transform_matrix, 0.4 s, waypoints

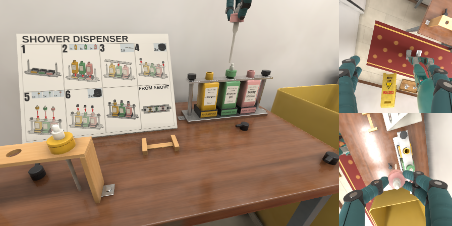R 510 -394 311, 1 1 -100, 89 -46 0, 24, tips 0 -20 145, 12 21 146, -12 20 146. L 343 380 352, 0 0 -100, 0 -100 0, 126, tips 0 75 145, 12 -74 147, -12 -74 147. Base. Head -27 27. Camera 190 -42 265, 79 -40 -45, -45 -89 0
right matrix: 0.458 0.889 0.009 0.510 0.889 -0.458 0.008 -0.394 0.012 0.004 -1.000 0.311; gripper: 0.024; thumb: 0.000 -0.020 0.145; index: 0.012 0.021 0.146; middle: -0.012 0.020 0.146
left matrix: 1.000 0.000 0.001 0.343 0.000 -1.000 -0.002 0.380 0.001 0.002 -1.000 0.352; gripper: 0.126; thumb: 0.000 0.075 0.145; index: 0.012 -0.074 0.147; middle: -0.012 -0.074 0.147
base: 0.000 0.000 0.000
head: -0.471 0.472

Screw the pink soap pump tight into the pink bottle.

right matrix: 0.396 0.918 0.008 0.529 0.918 -0.396 0.005 -0.519 0.007 0.005 -1.000 0.287; gripper: 0.009; thumb: 0.000 -0.006 0.139; index: 0.012 0.011 0.142; middle: -0.012 0.009 0.143
left matrix: 1.000 0.000 0.000 0.343 0.000 -1.000 -0.001 0.380 0.000 0.001 -1.000 0.352
